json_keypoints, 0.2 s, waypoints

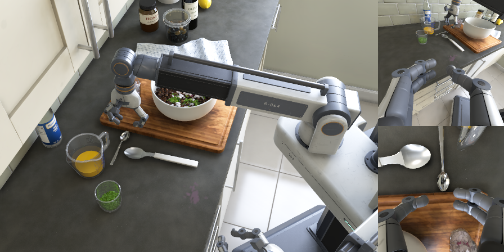R 564 -506 965, 10 5 -99, 71 -70 4, 40, tips 0 -29 130, 12 28 130, -12 28 130. L 514 40 1095, 18 -88 -43, -97 -22 5, 18, tips 0 18 145, 12 -17 147, -12 -17 147. Camera 788 359 1979, -30 -57 -76, -89 46 0
{"right": {"points": [551.9, -512.0, 1084.4, 542.4, -484.7, 964.1, 585.4, -526.9, 966.2], "thumb": [0.0, -29.2, 129.9], "index": [11.5, 28.1, 130.4], "middle": [-11.5, 28.1, 130.4]}, "left": {"points": [492.8, 146.1, 1147.0, 495.6, 35.8, 1096.1, 532.3, 44.1, 1094.2], "thumb": [0.0, 17.9, 145.4], "index": [11.5, -16.9, 146.7], "middle": [-11.5, -16.9, 146.7]}}

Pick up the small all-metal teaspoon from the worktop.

{"right": {"points": [557.8, -507.0, 1070.0, 548.2, -479.4, 949.7, 591.1, -522.4, 951.8], "thumb": [0.0, -29.3, 129.9], "index": [11.5, 28.4, 130.5], "middle": [-11.5, 28.4, 130.5]}, "left": {"points": [492.9, 146.0, 1146.7, 495.3, 35.7, 1095.8, 532.7, 44.1, 1093.8], "thumb": [0.0, 18.1, 146.0], "index": [11.5, -17.2, 146.2], "middle": [-11.5, -17.2, 146.2]}}
